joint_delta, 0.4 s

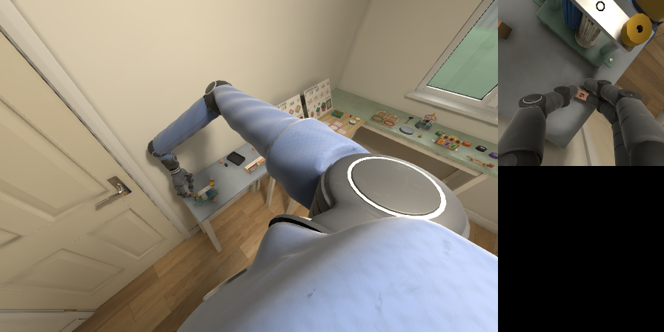R joints 83 19 -125 70 -62 16 19, 783 -171 31, -25 -3 -97, -56 82 12, 11, tips 0 -17 176, 15 14 176, -15 20 178. Torso joints 921. Base. Head -43 49. Camera 116 -59 933, 48 -45 -76, -68 -73 0

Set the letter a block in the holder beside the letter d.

R510510506516493499507489t500504498i500500500m500494498 B500500500 E500500
